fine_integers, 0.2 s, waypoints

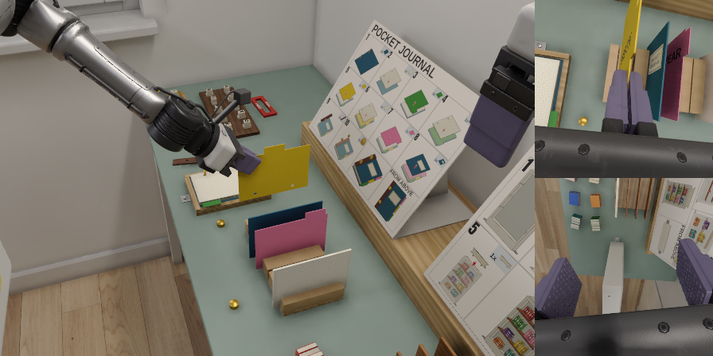R 544 33 543, -2 13 -99, 95 30 2, 94. L 421 495 196, 74 3 -67, 4 -100 0, 1. Base. Camera 229 -244 768, 23 75 -62, 96 -30 0
54368,3305,54315,-17944,-24557,-1445,9400,42076,49486,19628,-28549,-498,-12705,71,0,0,0

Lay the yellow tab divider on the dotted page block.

54366,3291,54324,-17947,-24560,-1440,9400,42136,49474,20341,-28555,-497,-12724,35,-1,-1,0
